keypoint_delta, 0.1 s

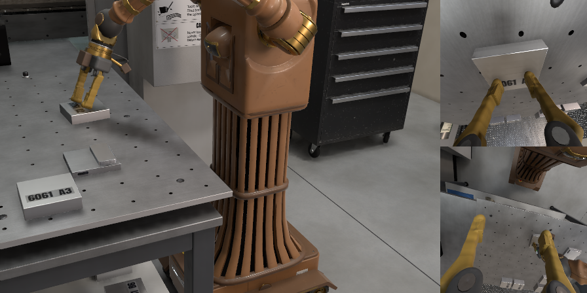R -246 219 1551, 0 100 0, 44 0 -90, 100. L -346 468 1253, -33 90 -29, 66 0 -75, 41. Camera 511, 1 43 90, 100 -3 0

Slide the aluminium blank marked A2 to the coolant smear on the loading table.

R498501500501499499501499499 L463508528503501499498501507
